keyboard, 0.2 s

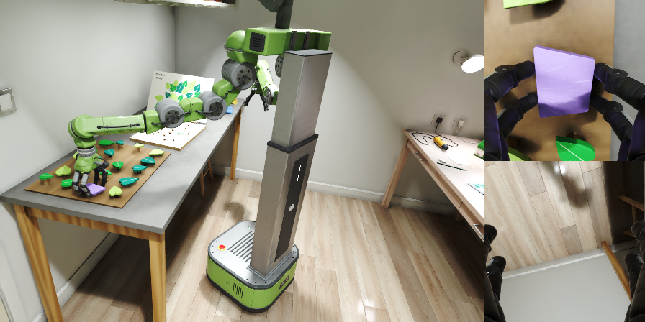R 152 578 1937, 0 100 0, -90 0 43, 126, tips 18 -74 147, 18 74 147, -18 74 147, -18 -74 147. L -517 684 996, 0 100 0, -33 0 -94, 54, tips 18 35 147, 18 -35 147, -18 -35 147, -18 35 147. Base. Camera 714, 5 45 89, 100 -10 0

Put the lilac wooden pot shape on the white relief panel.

L> d1 r1 s1 x16 thumb 0 -3 -1 index 0 2 0 middle 0 2 0 ring 0 -2 0
